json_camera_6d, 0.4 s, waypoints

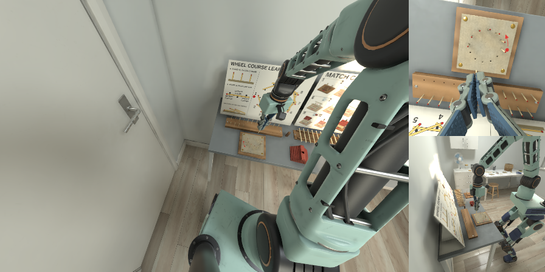R 278 -48 663, 1 54 84, -98 15 -9, 1. Camera 648, 0 -54 -84
{"arm": {"position": [0.278, -0.048, 0.663], "rotation": [0.179, 0.828, -0.531, -0.984, 0.155, -0.091], "gripper": 0.001}}

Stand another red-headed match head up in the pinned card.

{"arm": {"position": [0.290, -0.008, 0.677], "rotation": [0.290, 0.801, -0.524, -0.957, 0.246, -0.153], "gripper": 0.000}}
